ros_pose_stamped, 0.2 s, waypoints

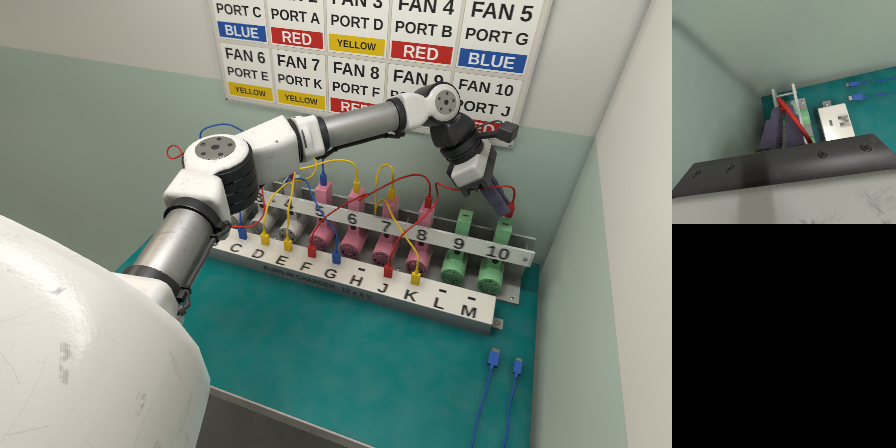R 880 -277 189, 2 -65 -76, -100 -3 1, 7. Base. Camera 186 -261 691, 69 31 -65, 40 -92 -1
pose: {position: {x: 0.8801, y: -0.2774, z: 0.1891}, orientation: {x: 0.675, y: -0.652, z: 0.246, w: 0.242}}
gripper: {position: 0.0067}
base: {forward: 0.0000, left: 0.0000, turn_left: 0.000}

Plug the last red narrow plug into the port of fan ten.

pose: {position: {x: 0.8800, y: -0.2772, z: 0.1810}, orientation: {x: 0.675, y: -0.649, z: 0.251, w: 0.245}}
gripper: {position: 0.0000}
